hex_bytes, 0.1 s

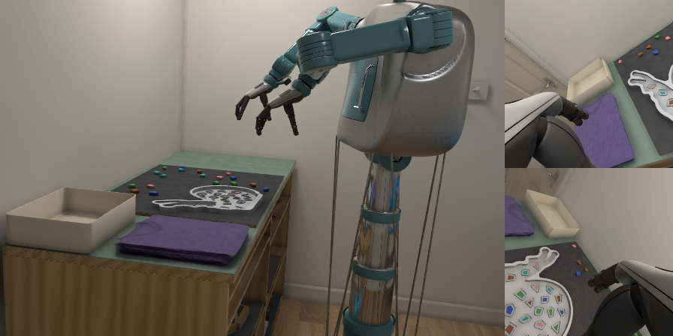R 19 226 2003, 0 100 0, -99 0 -16, 96, tips 15 -12 123, 24 105 124, 6 106 125. L 91 222 1622, 0 100 0, 99 0 16, 96, tips 15 12 123, 21 -106 124, 4 -106 125. Base. Camera 1406, 1 21 98, 100 -5 0

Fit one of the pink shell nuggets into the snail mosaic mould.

7D780380680080082B0008008208067FE7C68078017DA8007DB7FD806800800800000800800800800800800800800800800800800
